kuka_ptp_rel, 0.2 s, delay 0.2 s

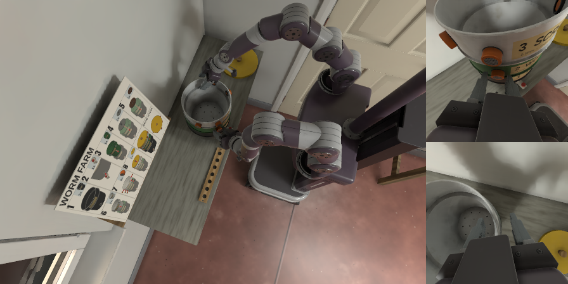R joints -12 47 -1 94 29 13 -39, 610 -46 288, 46 21 -87, 43 -91 1, 56. L joints 9 23 50 108 -39 -54 -21, 459 139 217, 68 -41 -61, -66 -70 -26, 40. Torso joints 806. Base. Camera 338 520 1310, 12 -28 -95, -94 -34 -2

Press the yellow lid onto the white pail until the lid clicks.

R: PTP_REL {A1 0.55, A2 -4.62, A3 -2.06, A4 1.90, A5 -5.76, A6 4.45, A7 7.07}
L: PTP_REL {A1 4.79, A2 -5.67, A3 -0.81, A4 4.61, A5 -2.92, A6 1.08, A7 -2.62}
